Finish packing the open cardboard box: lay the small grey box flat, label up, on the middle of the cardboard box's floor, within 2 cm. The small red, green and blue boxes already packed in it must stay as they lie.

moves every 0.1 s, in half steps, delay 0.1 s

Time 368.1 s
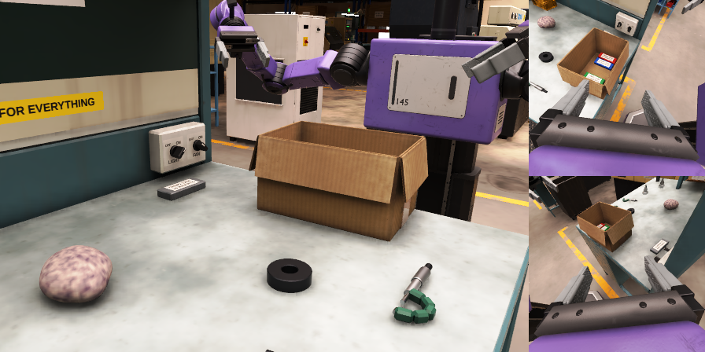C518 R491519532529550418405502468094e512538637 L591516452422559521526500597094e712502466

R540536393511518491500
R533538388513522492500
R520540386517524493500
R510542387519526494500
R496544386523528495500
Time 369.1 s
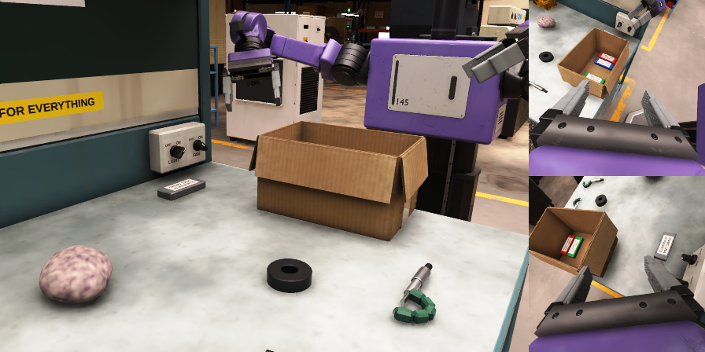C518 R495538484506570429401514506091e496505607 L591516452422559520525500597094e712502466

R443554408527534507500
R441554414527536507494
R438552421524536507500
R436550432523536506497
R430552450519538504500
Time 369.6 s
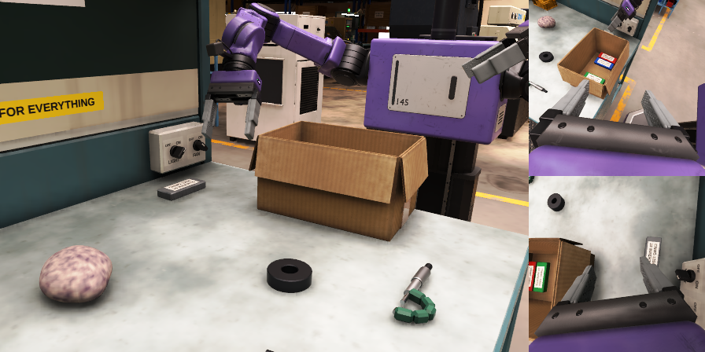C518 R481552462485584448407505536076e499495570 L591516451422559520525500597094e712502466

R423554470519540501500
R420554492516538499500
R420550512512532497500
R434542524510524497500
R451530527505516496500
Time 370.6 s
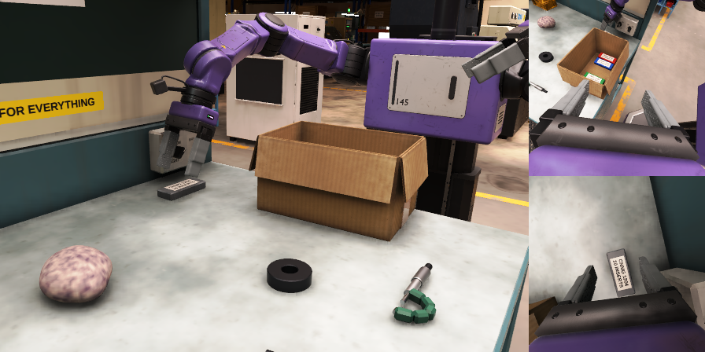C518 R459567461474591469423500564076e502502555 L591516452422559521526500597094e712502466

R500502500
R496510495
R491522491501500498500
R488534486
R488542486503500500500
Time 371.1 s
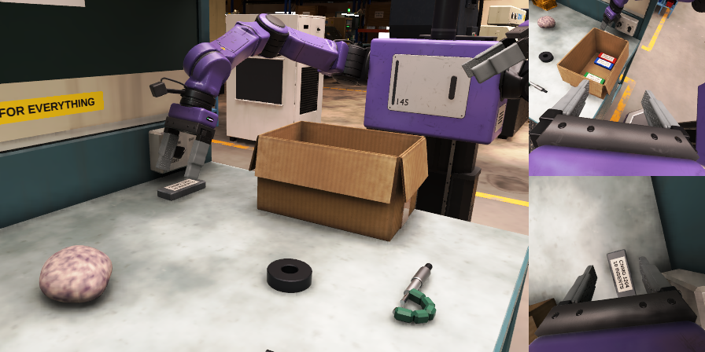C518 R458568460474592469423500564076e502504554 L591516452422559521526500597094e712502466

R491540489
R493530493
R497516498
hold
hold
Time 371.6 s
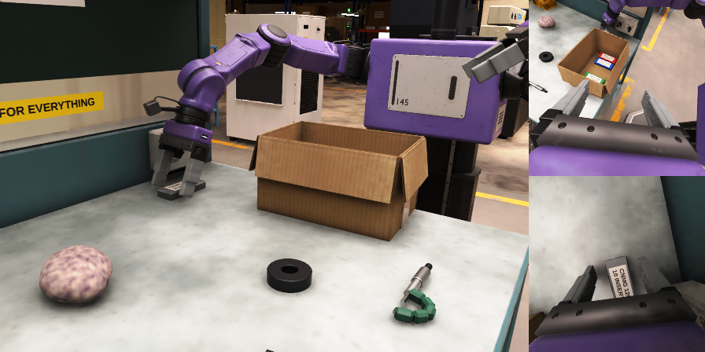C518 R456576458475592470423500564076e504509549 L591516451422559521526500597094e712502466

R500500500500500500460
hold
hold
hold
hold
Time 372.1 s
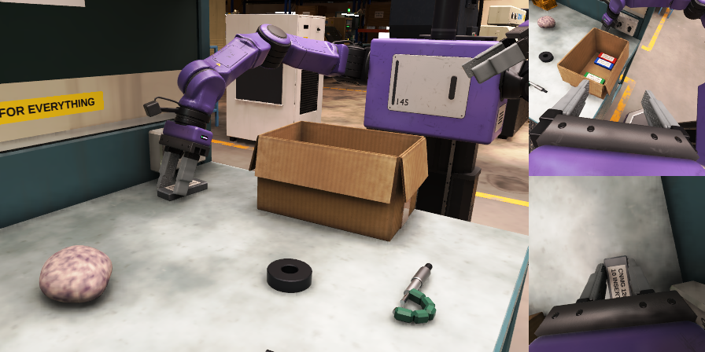C518 R456576458475592470423500564040e504509550 L591516452422559521526500597094e712502466

hold
R500488500
R502474501
R512448501
R527430500
R550414499500498500500
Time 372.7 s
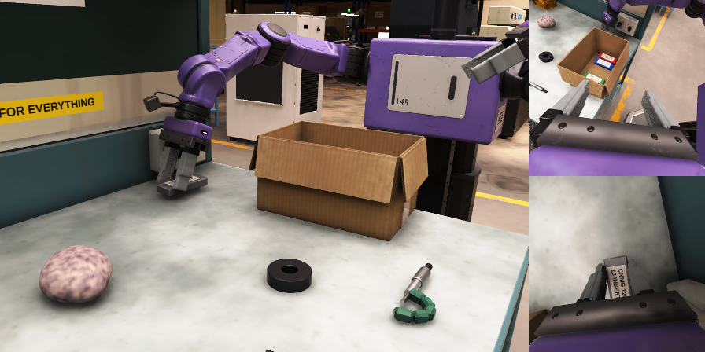C518 R456572458475592470423500564039e504507550 L591516451422559521526500597094e712502466

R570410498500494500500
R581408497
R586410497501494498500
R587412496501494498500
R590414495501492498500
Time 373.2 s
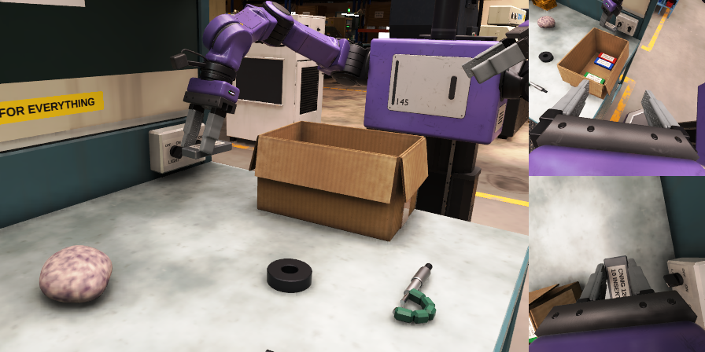C518 R473551457475592469421500562039e506492556 L591516452422559521526500597094e712502466

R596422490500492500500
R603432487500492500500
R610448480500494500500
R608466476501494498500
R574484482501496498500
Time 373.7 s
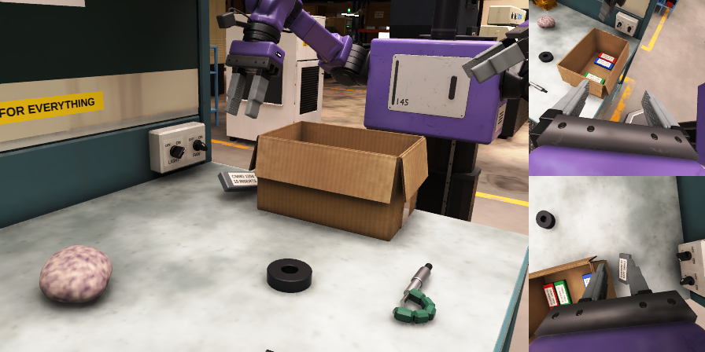C518 R493536455477592468418500558036e511484556 L591516452422559521526500597094e712502466

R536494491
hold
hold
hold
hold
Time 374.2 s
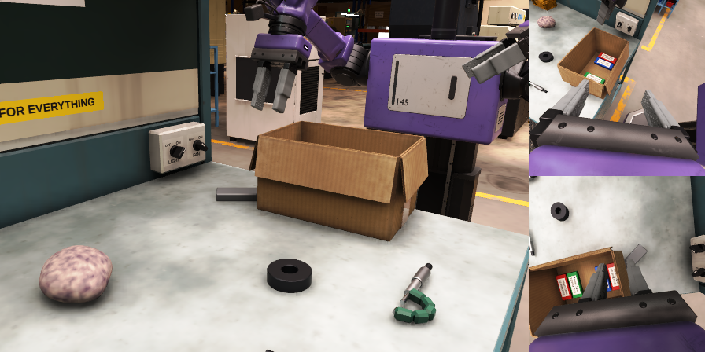C518 R502534452478592468417500556036e514482554 L591516452422559521526500597094e712502466

R496502502501504498508
R488504503502508497516
R477510508505516493500
R466514510506522492509
R458518514507530487500
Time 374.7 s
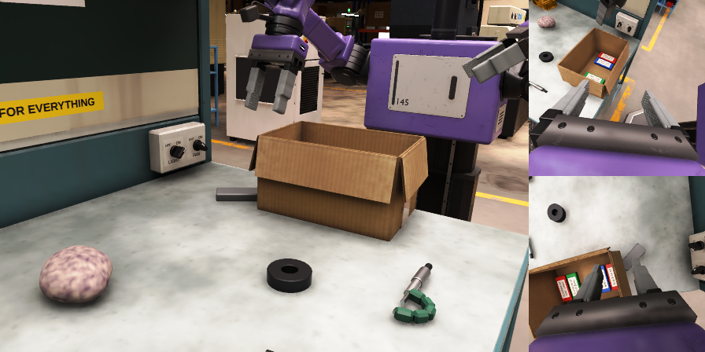C518 R500534453478593470420501560052e514482554 L591516452422559521526500597094e712502466

R451520517508536486509
R448522517509538484500
R448526517510538485500
R453532513510538485500
R459540512510538485500
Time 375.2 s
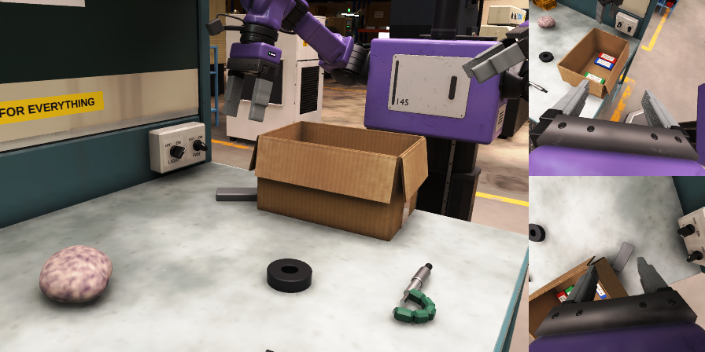C518 R490539457482597481439504579070e514486550 L591516452422559521525500597094e712502466

R467552508510538485500
R477564505510538485500
R489580502510538485500
R497588498508536486500
R502586497507532487500
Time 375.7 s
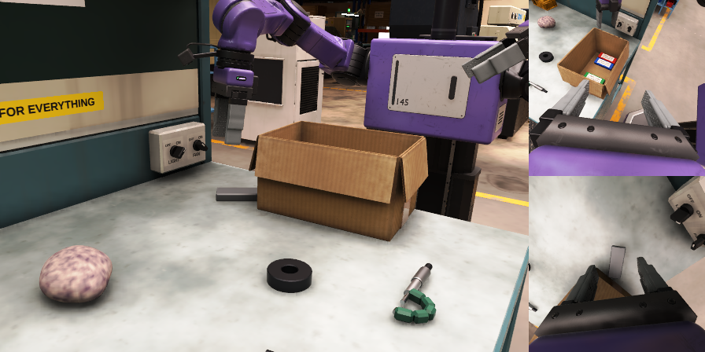C518 R483552458490599494465503594070e515496542 L591516452422559521525500597094e712502466

R503574495507528490500
R502556497506520492500
R504538498503514495500
R501520498
hold
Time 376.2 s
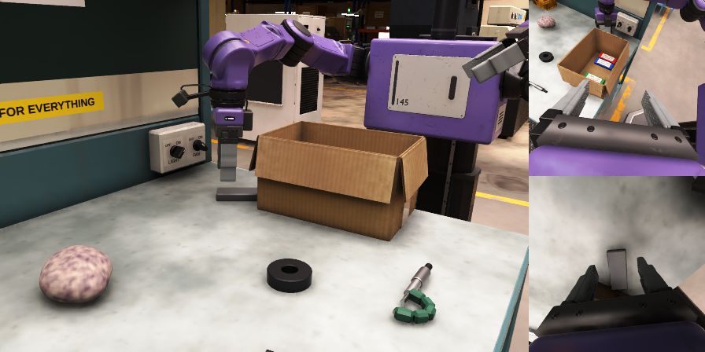C518 R484568458498600500486500599070e517507535 L591516451422559521526500597094e712502466

hold
R500498500500500500500
hold
hold
R499512502
R499524502
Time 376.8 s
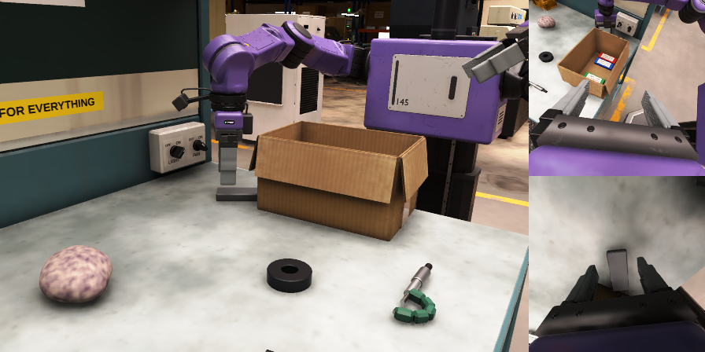C518 R484568457498600500486500599070e517508535 L591516452422559521526500597094e712502466

R500536500
R500542500
R500540500
R500530500
R500516500
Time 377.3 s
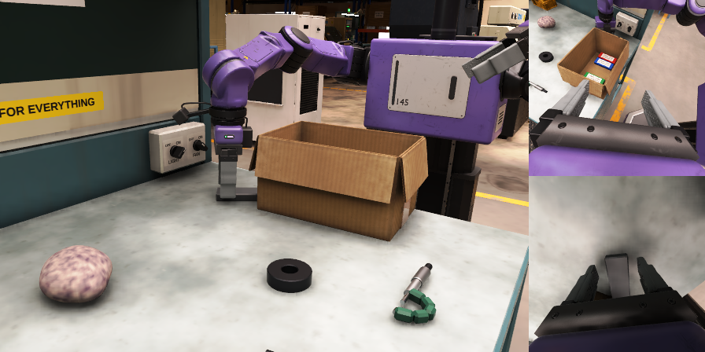C518 R484576458498600500486500599070e516511535 L591516451422559521526500597094e712502466

hold
hold
R500500500500500500466
hold
hold
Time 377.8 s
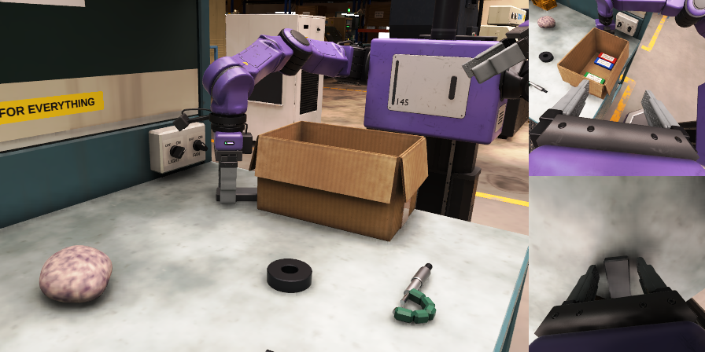C518 R484578457498600500486500599052e516512535 L591516452422559521526500597094e712502466

hold
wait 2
R499494502500496500500
R497488505500490500500
R493480507499482502500
R490476507499474504500
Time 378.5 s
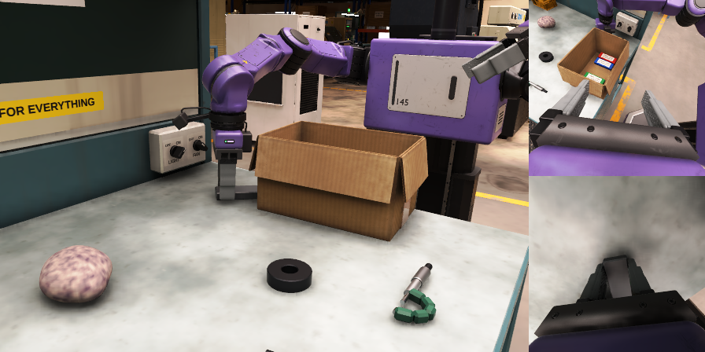C518 R483577458498600500483500598039e516511535 L591516451422559521526500597094e712502466

R489474509496466509500
R489478509496462512500
R489480509495460514500
R487482508492460514500
R486482510491460513500
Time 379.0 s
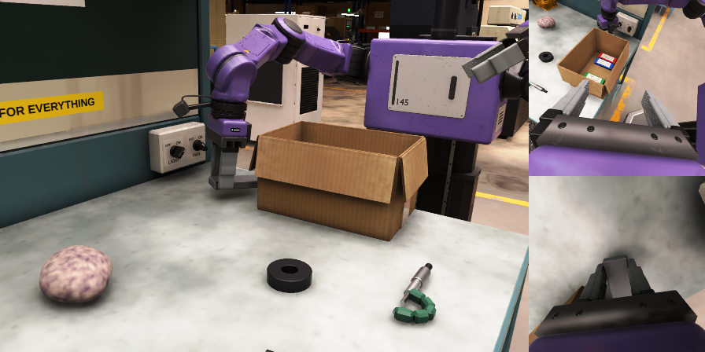C518 R481572460490599496457500590039e512505540 L591516452422558521526500597094e712502466

R486484510490460515500
R487484511488462516500
R487482511484466518500
R490480510480470520500
R491478509476472523500e476470564
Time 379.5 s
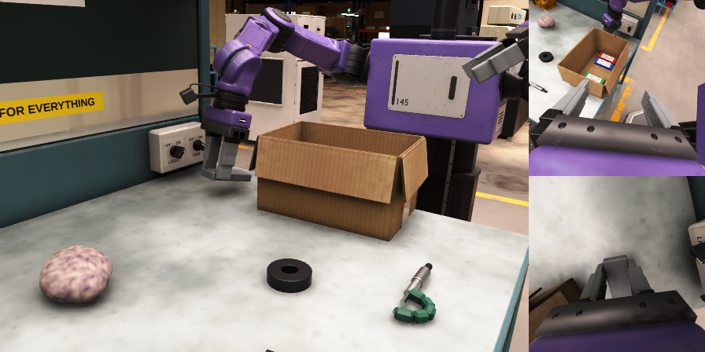C518 R477568462480596482432500573039e506499551 L591516451422558521526500597094e712502466

R495476507474476523500
R498476506473478525500
R504476505471480523500
R504478505469480522500
R505478503468482521500
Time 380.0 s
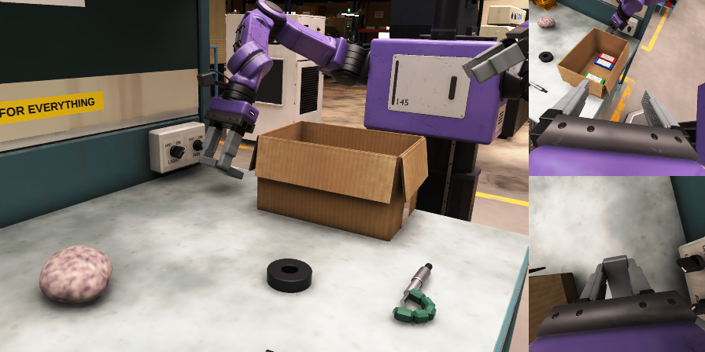C518 R477563463468585458420500560039e501494565 L591516451422558521526500597094e712502466

R504480505466484523500
R504480505465488522500
R505480506464492523500
R507482505462496522500
R507484505462500522500
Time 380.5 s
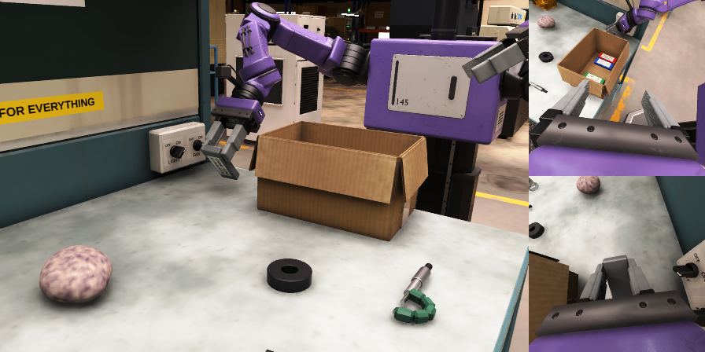C518 R478559464460564434414500551039e497495578 L591516452422558521526500597094e712502466

R505486503462500522500
R502488504462500522500
R502492504461500524500
R502494504461500524500
R502498504461500524500
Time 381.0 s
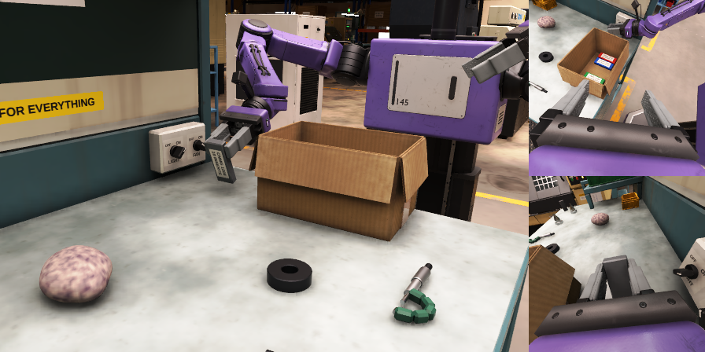C518 R478557465451534420414500552039e493505586 L591516452422559521526500597094e712502466

R503500502461498524500
R503502502462498522500
R503502502465498522500
R502502501473500517500
R503504500479500512500
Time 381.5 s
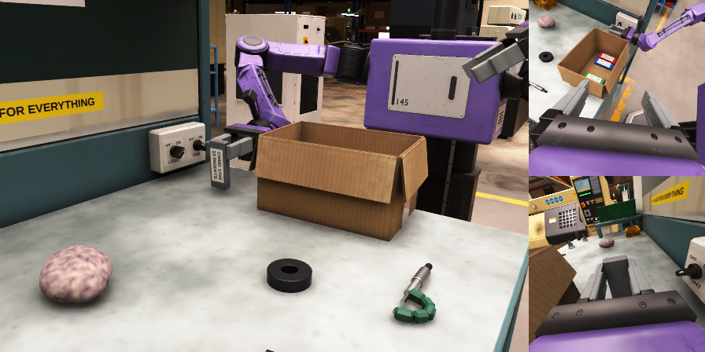C518 R479557466449500414414500551039e491518585 L591516452422559521526500597094e712502466

R504506501488500506500
R503512502495500504500
R503510502
hold
hold
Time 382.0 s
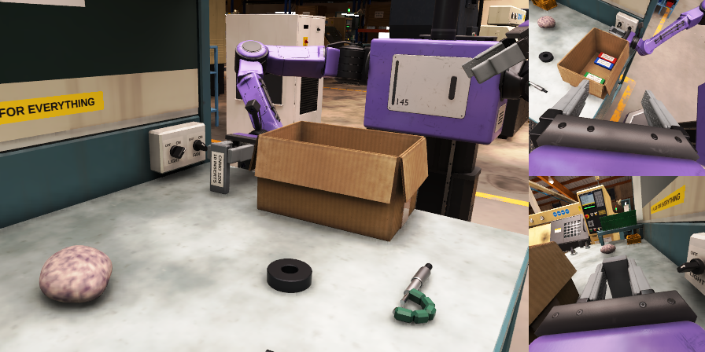C518 R479559466449493414414500551039e491520584 L591516452422559521526500597094e712502466

hold
R502506504
R504510508
R510512520
R518514530507500497500
R519518536519500491500
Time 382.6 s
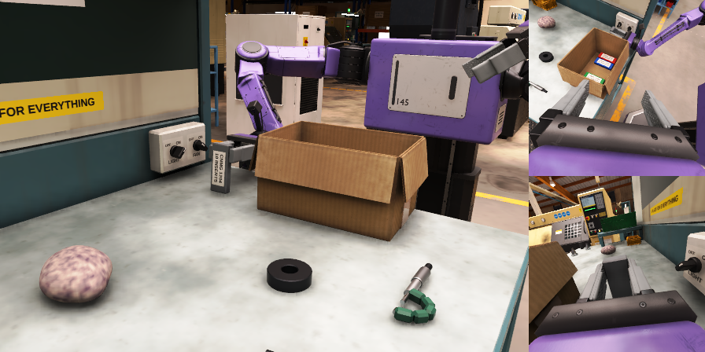C518 R480559468449492415414500552040e491520584 L591516452422558521526500597094e712502466

R517520532530500482500
R513520529538500478500
R513520527542500476500
R514522525542500476500
R513522524542500476500
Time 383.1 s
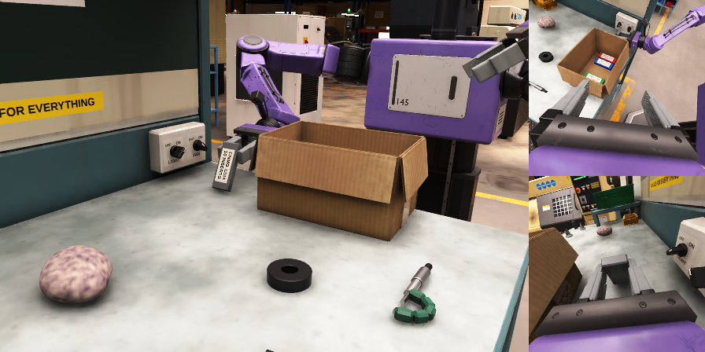C518 R484562475449519416414500552040e491516593 L591516452422558521526500597094e712502466

R514522522541498478500
R512522521540498475500
R512520518539500476500
R512522518540500475500
R510526517542500476500
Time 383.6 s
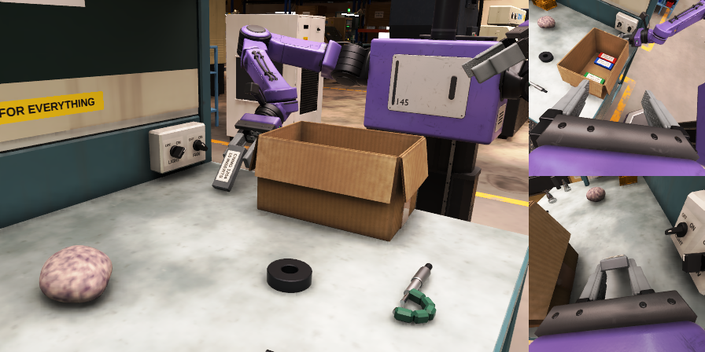C518 R487566479456551426414500551040e493509596 L591516452422559521526500597094e712502466

R510528517542500476500
R507528515542502476500
R507528515542502476500
R506528512542502476500
R506528512542500476500
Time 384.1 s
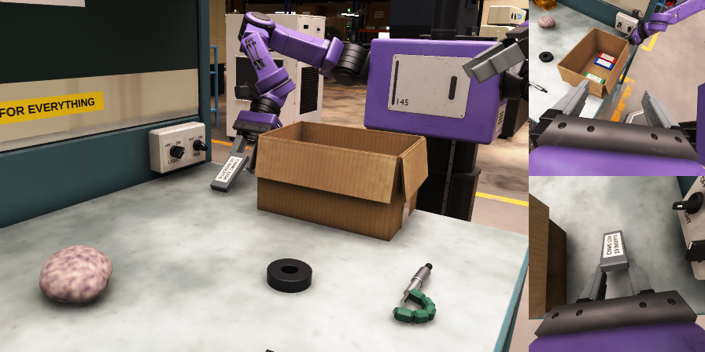C518 R489572483468578446414500551040e495500591 L591516452422559521525500597094e712502466

R507524510541500478500
R507522507539500476500
R505514506534500480500
R504510505526500484500
R503504502517500490500
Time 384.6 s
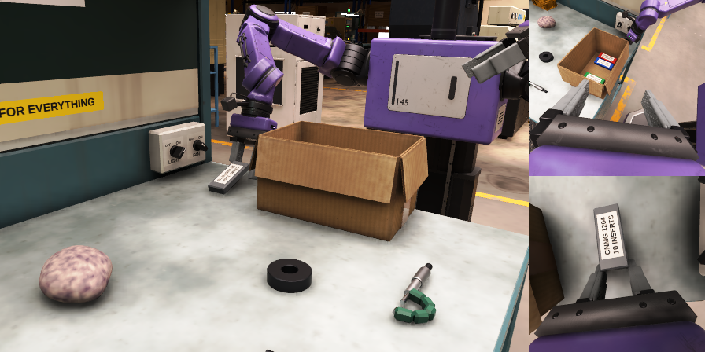C518 R490577485483594472414500551040e496496580 L591516452422559521525500597094e712502466

hold
hold
hold
R499500502500500500510
R499500502500500500503
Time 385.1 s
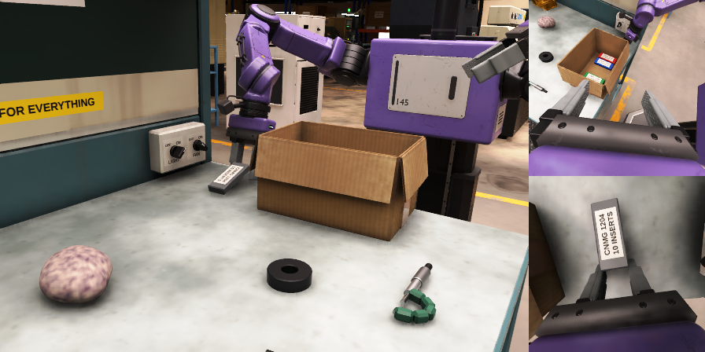C518 R491577485486596477414500551040e497496577 L591516452422559521526500597094e712502466

R498500499499500502525
R494496491496500502500
R489494477495500504500
R477492456491500506500
R467492440486500510500
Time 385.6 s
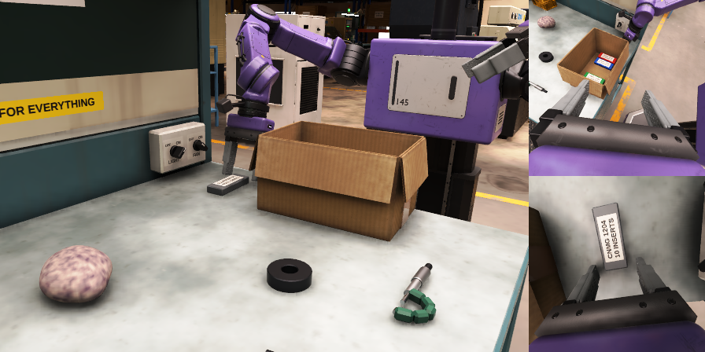C518 R489576483485596475414500551066e497496576 L591516452422559521526500597094e712502466

R460494432483500510500
R462498433483500510500
R470500446485500507500
R480500463488500506500
R490500480
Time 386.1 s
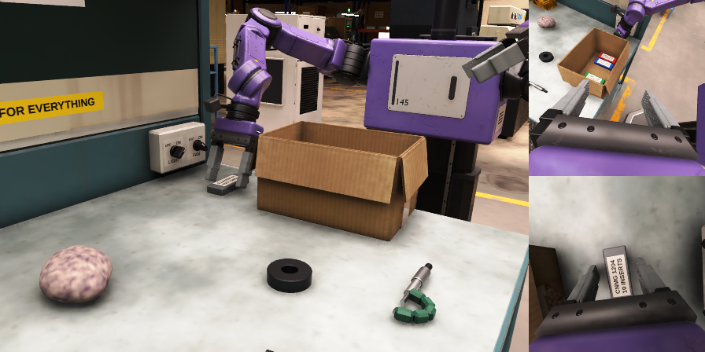C518 R481576469479591464414500551066e498499569 L591516451422559521525500597094e712502466

hold
hold
R500500500500500500470
hold
hold
